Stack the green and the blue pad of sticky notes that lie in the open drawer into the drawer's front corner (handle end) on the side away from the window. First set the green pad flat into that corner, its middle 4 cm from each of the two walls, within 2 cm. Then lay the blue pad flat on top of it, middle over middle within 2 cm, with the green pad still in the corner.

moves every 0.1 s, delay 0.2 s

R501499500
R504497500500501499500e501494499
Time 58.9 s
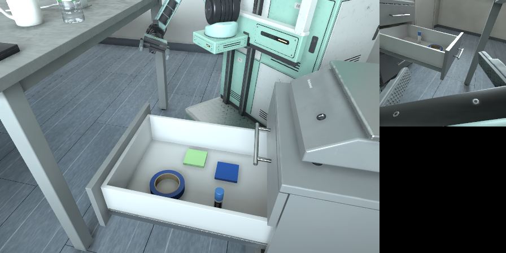C538 R457607519509507401408463489110e499545619

R510494500501504498500e506484498
R517488504502507498500e514470496
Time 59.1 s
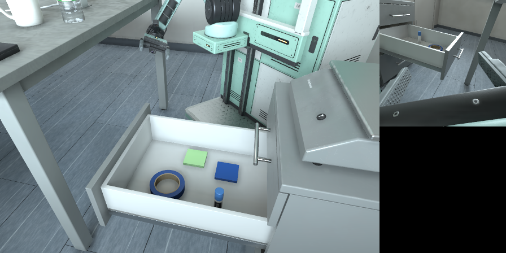C538 R458607519509507401407464489110e500544619

R524481509503509498500e525456494
R526473514503510499500e529441486
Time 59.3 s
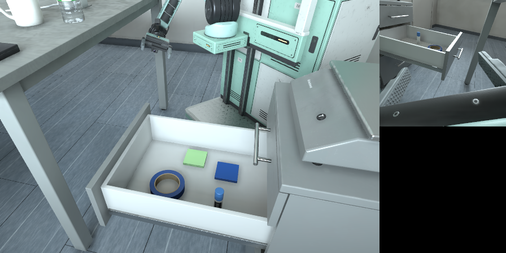C538 R463603520502509400406466495110e503538619

R525466518504510500500e523426470
R522461520505509503500e517417453
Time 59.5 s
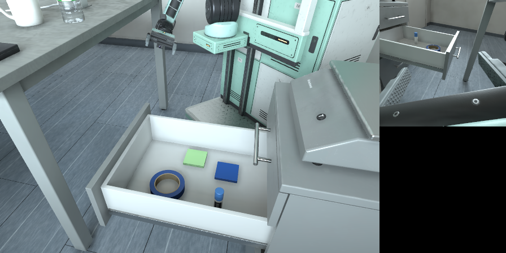C538 R467599523496511401406466500110e509526616

R519458520505507505500e513420442
R515456518506504507500e511429434
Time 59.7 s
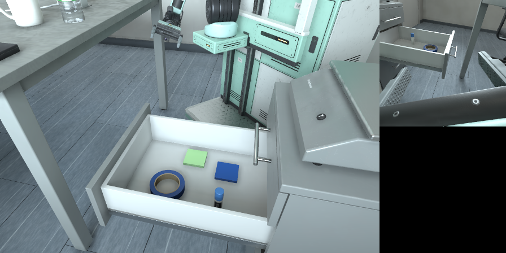C538 R473589528487515402407464506110e513507606

R511452515508501510500e508436423
R507454506508498512500e505448421
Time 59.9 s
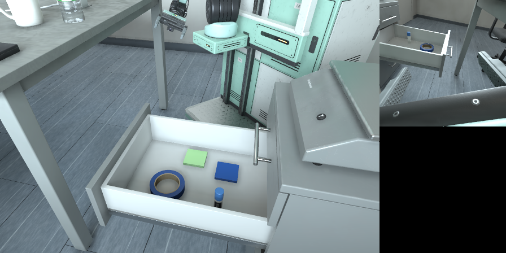C538 R475582531484519403409460507110e516491592

R502459494509494513500e502461424
R497468482510490513500e500472432
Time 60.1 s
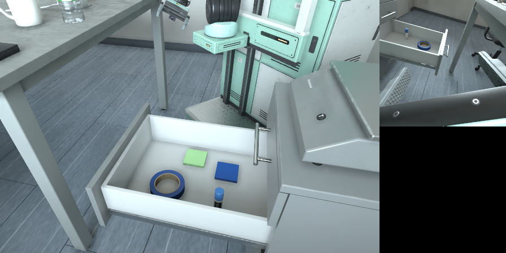C538 R477570533483525405414450502110e517479574

R493478472510488512500e500481442
R491485463510487510500e502487448
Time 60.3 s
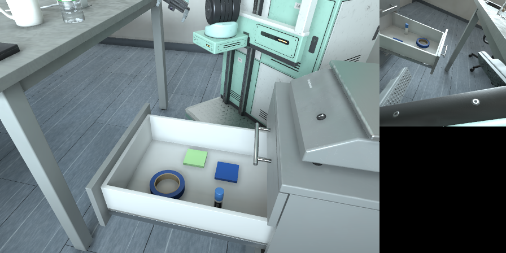C538 R476565530486530406418444494110e517473559

R489492456510488508500
R488497451510489507500
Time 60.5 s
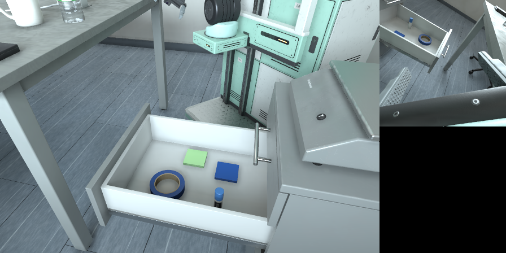C538 R473561520494538408425438479110e518470547

R489502449509491505500
R490506448509493503500
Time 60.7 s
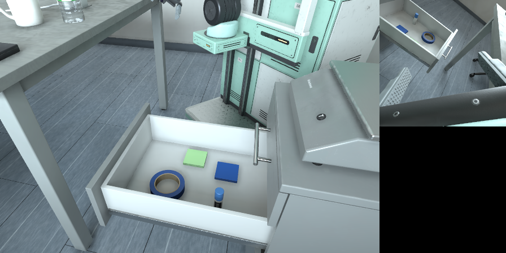C538 R471561512498543410429436471110e519469539

R491509447508496500500
R493511448507498498500
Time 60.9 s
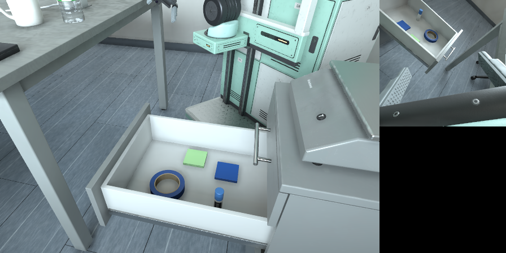C538 R469562500502549413432437462110e520468534

R495514448506501496500
R496517448506504495500
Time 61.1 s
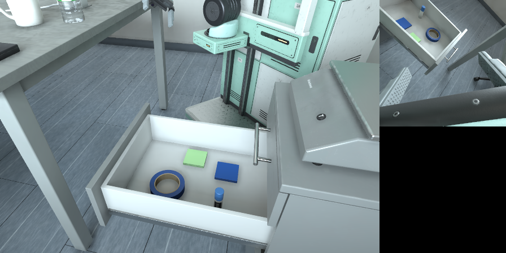C538 R467564489505554416432440458110e520468532

R498520449506507493500
R500522449506508491500
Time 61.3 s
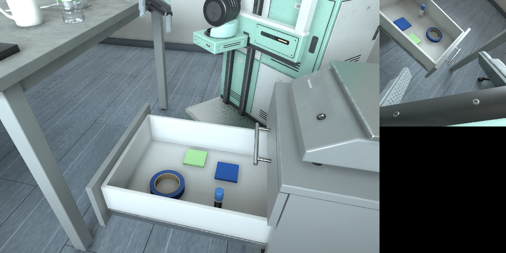C538 R466568478505558418429445456110e517469532

R502524451506510490500
R504526452507511489500
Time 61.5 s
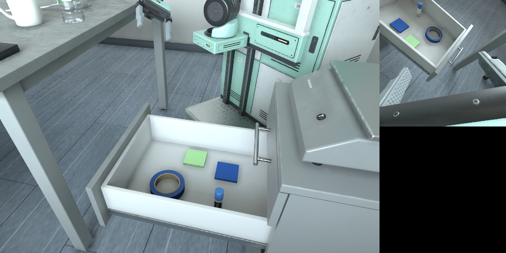C538 R466573467505561421423451458110e512470533

R507529455508512489500e456513499
R509530458510513489496e453517493
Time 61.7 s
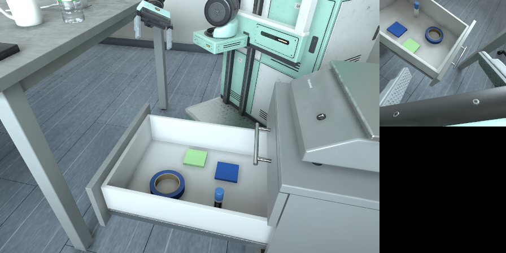C538 R467578457504564424417460462110e504472533

R512531462511512488500e456518484
R514532466511511488494e460520476
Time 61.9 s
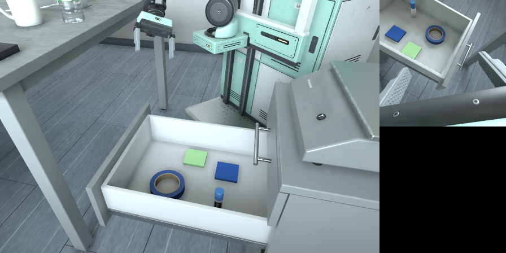C538 R469587446502571429409472469110e494475532

R516533470512511489500e464522471
R517533474513510489500e466523469
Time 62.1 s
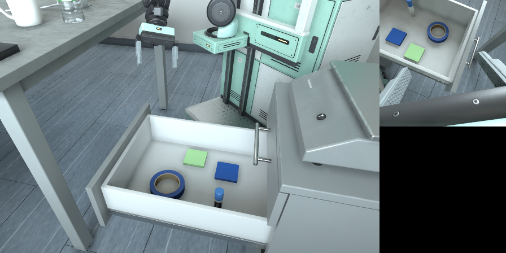C538 R471592440504575434406480473104e485479527

R519534477514508490500e466527469
R519534479514508491496e468531468
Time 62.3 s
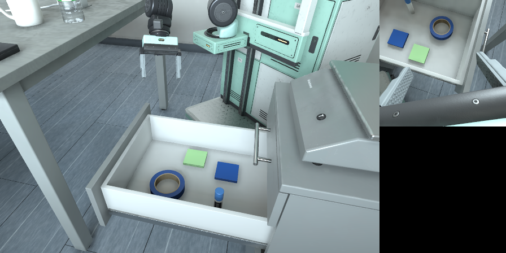C538 R476601433506582443402493480104e477484520

R520534481515508491500e472532465
R521536483516508492500e478533460
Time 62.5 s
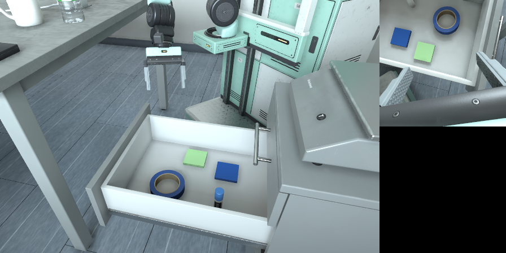C538 R479607430508586449401500484100e470491514

R522537485516507493500e486532457
R522538486516507495500e492532454
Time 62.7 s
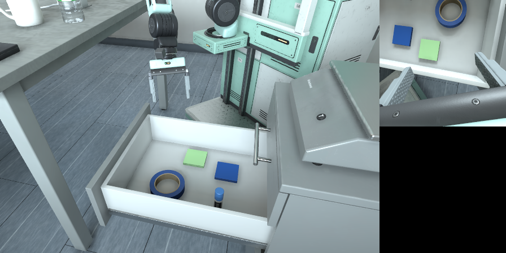C538 R483615426511591460401508490100e465498505

R522540486517508496500e498533451
R521542487517509498500e505534449
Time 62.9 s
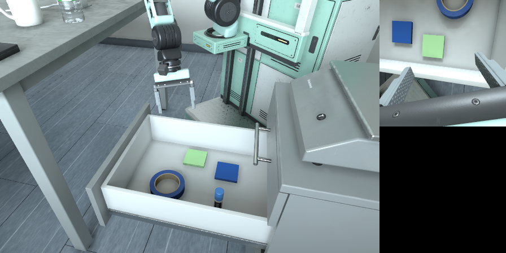C538 R489626422514595473401514499100e463505495

R521543489516508501500
R519541490515508503500
